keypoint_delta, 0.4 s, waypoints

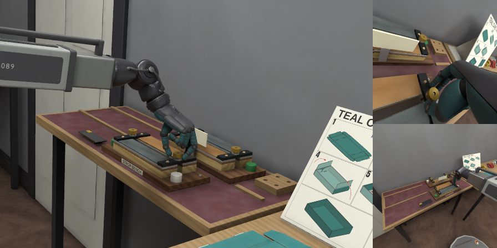R 15 450 1262, -2 100 -1, 99 2 -17, 29, tips 16 25 122, 24 70 123, 6 70 123, -8 29 68, -17 31 60. Base. Camera 527, 2 28 96, 100 -9 0

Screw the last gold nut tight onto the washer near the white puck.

R499499499510501459496500544t499499500i500500500m500500500r499502509l500501508 B500500500
